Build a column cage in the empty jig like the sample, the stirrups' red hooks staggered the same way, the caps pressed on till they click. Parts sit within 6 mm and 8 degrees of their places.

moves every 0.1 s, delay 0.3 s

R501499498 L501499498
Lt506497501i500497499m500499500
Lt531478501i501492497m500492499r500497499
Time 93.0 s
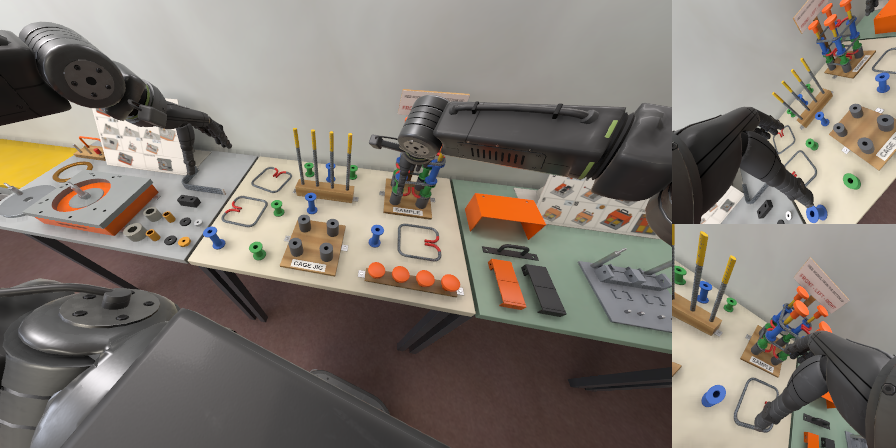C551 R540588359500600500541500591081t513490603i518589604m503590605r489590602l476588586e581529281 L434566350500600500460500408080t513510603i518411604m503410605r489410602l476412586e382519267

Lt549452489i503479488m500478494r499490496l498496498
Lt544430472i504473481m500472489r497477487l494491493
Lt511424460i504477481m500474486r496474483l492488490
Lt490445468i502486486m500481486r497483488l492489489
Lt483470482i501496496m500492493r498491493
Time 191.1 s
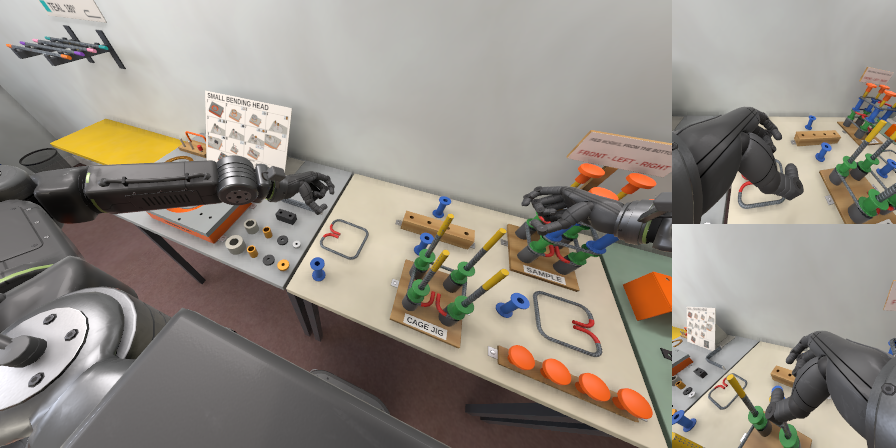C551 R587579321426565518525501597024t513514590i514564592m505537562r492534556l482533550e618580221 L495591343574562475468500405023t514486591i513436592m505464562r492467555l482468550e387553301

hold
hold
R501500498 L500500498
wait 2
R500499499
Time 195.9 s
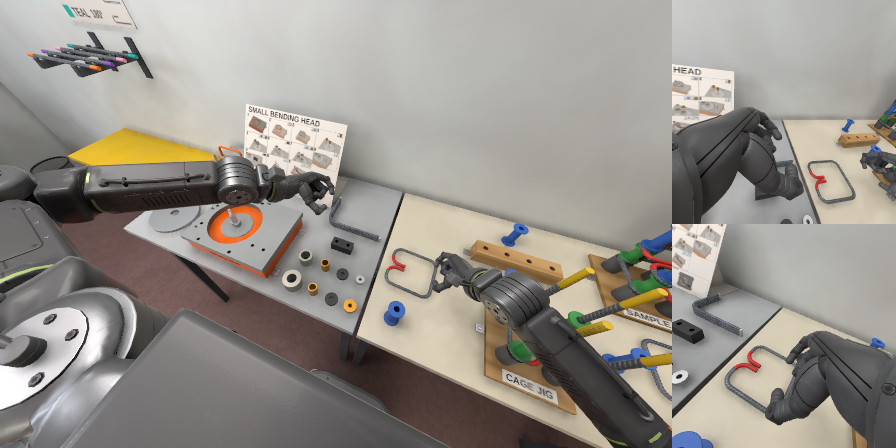C551 R558631317463592514537501593024t513514590i514564592m505537562r492534556l482533550e603603223 L495591343574563475468500405023t514486591i513436592m505464562r492467555l482468550e387553301

R488521533495504486500
R494511520
R498504509499502496500
hold
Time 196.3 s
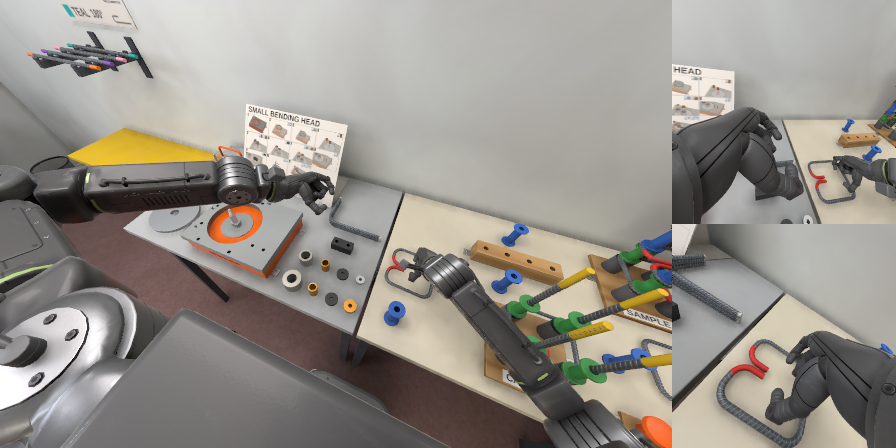C551 R552646330483598507543501590024t513514590i514564592m505537562r492534556l482533550e589611240 L495591343574563475468500405023t514486591i513436592m505464562r492467555l482468550e387553301

hold
hold
hold
hold
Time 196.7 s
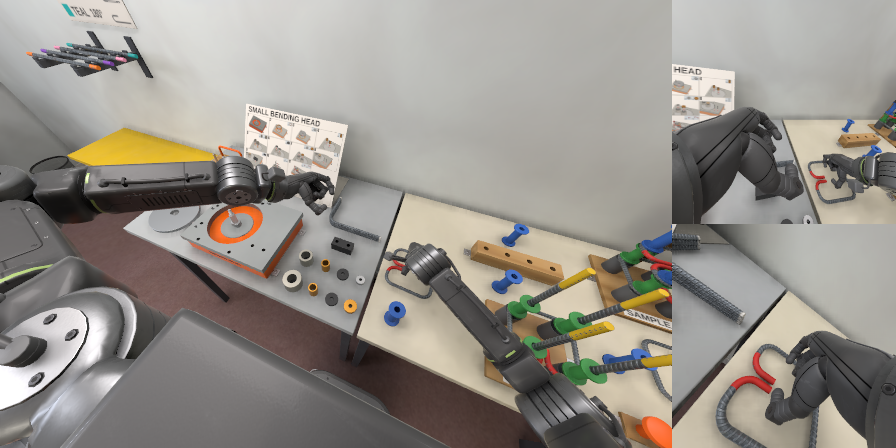C551 R551649335491599505546500589024t513514590i514564592m505537562r492534556l482533550e584611246 L495591343574562475468500405023t514486591i513436592m505464562r492467555l482468550e387553301

R501500499
R502500500
hold
hold
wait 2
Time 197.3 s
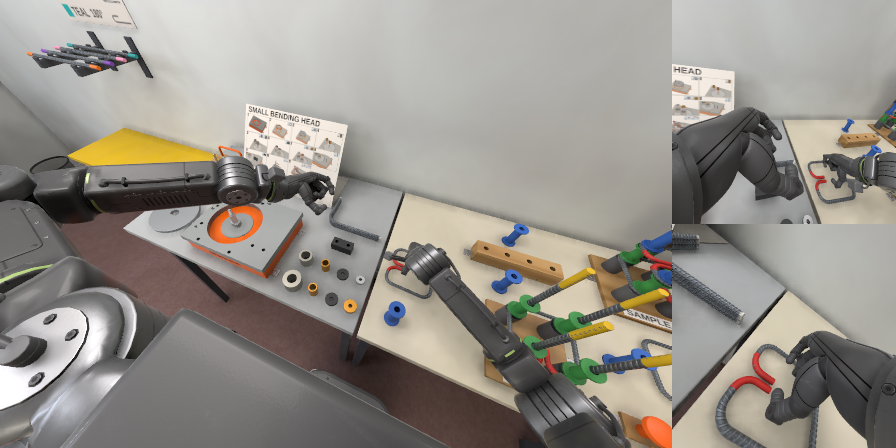C551 R551650335491599505546500589024t513514590i514564592m505537562r492534556l482533550e584611247 L495591343574562475468500405023t514486591i513436592m505464562r492467555l482468550e387553301

R500508499
R499517499e498501500
R499523499
R499523499
R500520499
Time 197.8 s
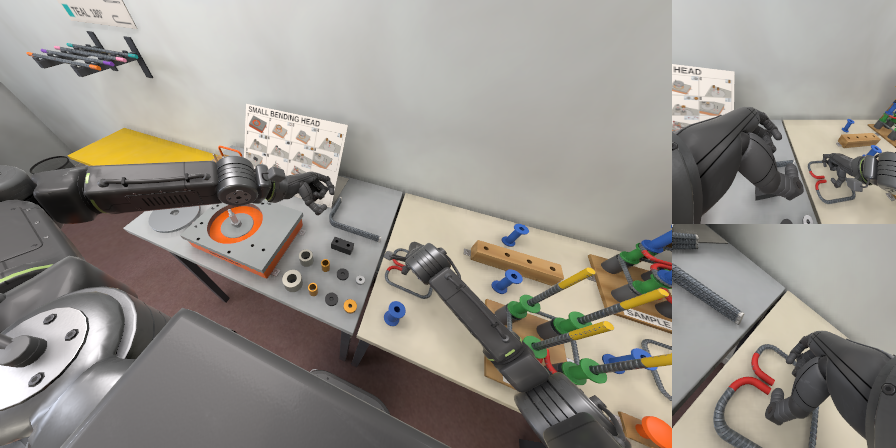C551 R551650336491599505546500589024t513514590i514564592m505537562r492534556l482533550e583611247 L495591343574562475468500405023t514486591i513436592m505464562r492467555l482468550e387553301

R500518499
R501512499
hold
hold
